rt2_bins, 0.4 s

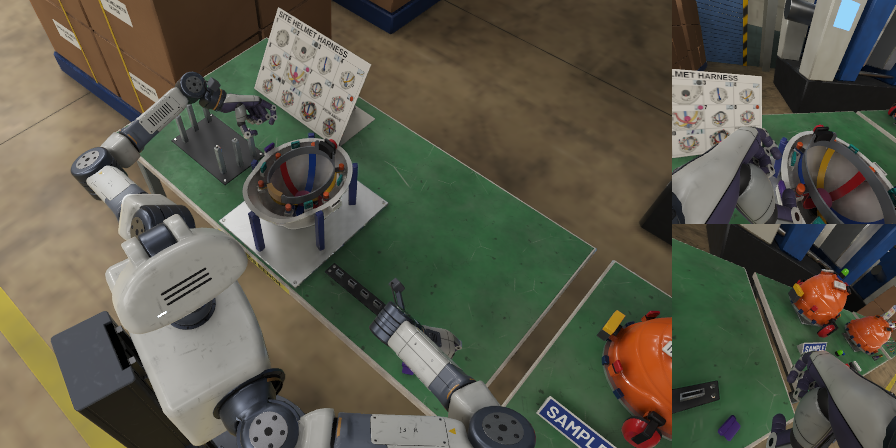R 472 -166 905, 0 0 -100, 86 -51 0, 28, tips 16 17 107, 16 77 107, 6 44 74, -10 40 66, -22 39 60. L 435 551 1010, 17 -71 -68, -97 -23 1, 27, tips 16 -18 106, 16 -76 108, 6 -44 74, -10 -41 65, -21 -40 58. Base. Camera 44 -451 2113, 29 48 -83, 85 -53 0

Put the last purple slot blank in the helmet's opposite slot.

0 116 149 61 128 128 93 181 128 128 128 128 128 128 128 128 128 128 128 128 128 128 128 124 141 139 183 141 129 184 128 128 128 128 128 128 128 128 128 128 129 128 128 128 129 128 128 128
